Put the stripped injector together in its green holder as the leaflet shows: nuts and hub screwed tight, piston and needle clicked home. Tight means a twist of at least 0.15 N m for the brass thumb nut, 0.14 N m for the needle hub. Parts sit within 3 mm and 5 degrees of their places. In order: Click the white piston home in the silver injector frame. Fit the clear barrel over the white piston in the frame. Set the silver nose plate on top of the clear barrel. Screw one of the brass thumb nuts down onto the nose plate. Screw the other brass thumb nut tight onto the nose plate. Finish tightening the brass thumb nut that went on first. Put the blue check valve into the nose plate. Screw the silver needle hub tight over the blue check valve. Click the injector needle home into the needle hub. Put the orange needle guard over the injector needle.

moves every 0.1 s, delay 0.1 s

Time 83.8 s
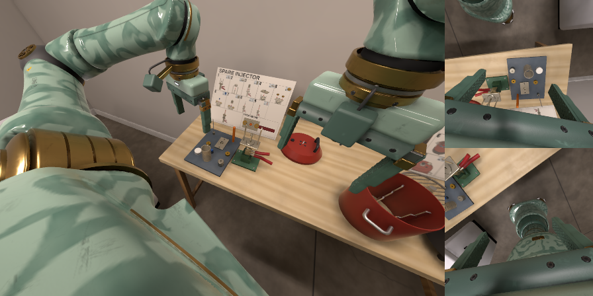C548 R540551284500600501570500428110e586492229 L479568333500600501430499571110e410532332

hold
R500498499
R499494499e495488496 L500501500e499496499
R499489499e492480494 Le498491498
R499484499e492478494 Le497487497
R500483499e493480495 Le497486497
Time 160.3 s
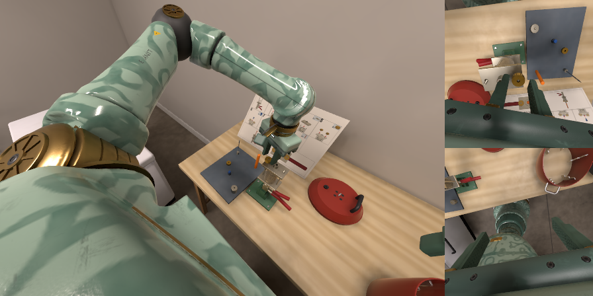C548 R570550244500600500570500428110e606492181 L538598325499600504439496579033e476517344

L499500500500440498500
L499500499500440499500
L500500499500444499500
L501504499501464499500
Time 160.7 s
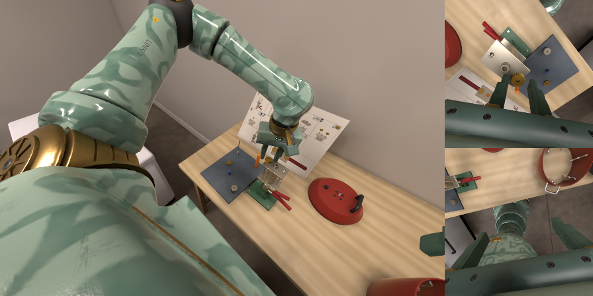C548 R570550244500600500570500428110e606492181 L538598325499600504400499506033e478510341

L500508500501486499500
L499507500500498500500
hold
hold
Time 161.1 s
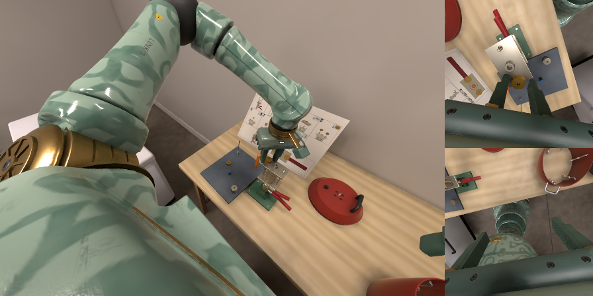C548 R570550244500600500570500428110e606492181 L538601325499600504400499493033e479511341

L500499499
hold
hold
L501499499500500500485
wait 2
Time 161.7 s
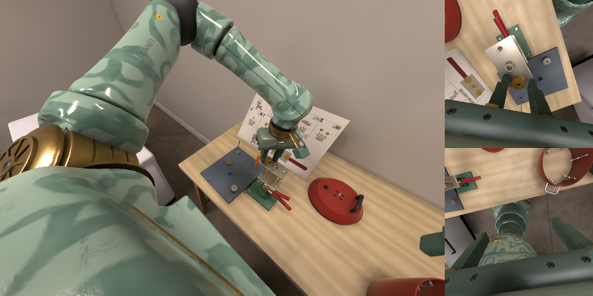C548 R570550244500600500570500428110e606492181 L538601324499600504400499494022e480510340

hold
L499500500500504500500
L499500500500522500500
L500500500500543501500
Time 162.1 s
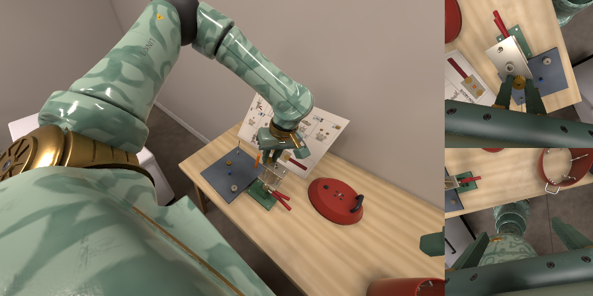C548 R570550244500600500570500428110e606492181 L538601324499600504400499499022e479512341

L500500500499554501500
L499500500499556502500
L499500499500556502500
L499500499500556501500
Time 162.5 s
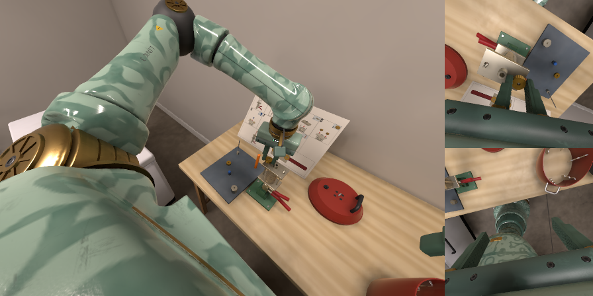C548 R570550244500600500570500428110e606492181 L538601324499600504427496569022e476518344

L499500500499556501500
L499500500499556502500e498512503
L500500500500556502500
L500500499500556501500
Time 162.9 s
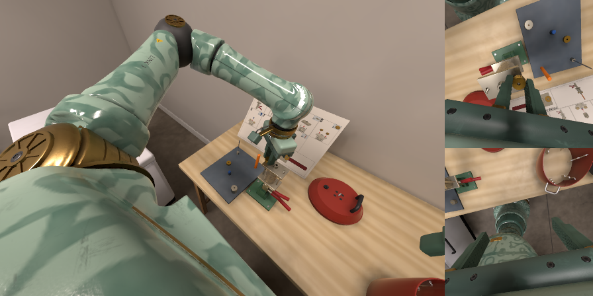C548 R570550244500600500570500428110e606493181 L538601325499600504501496600022e475524346

L499500499499556501500
L499500500499556501500
L499500500500555501500
L500500499500555501500
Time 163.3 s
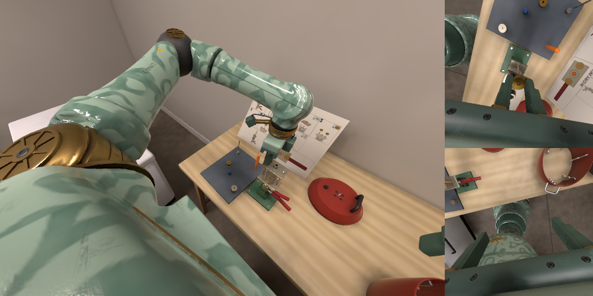C548 R570551244500600500570500428110e606493181 L538601325499600504573498568022e473530347

L500499499500556501500
L499500500499556501500
L499500500499556501500
L499500500500556502500
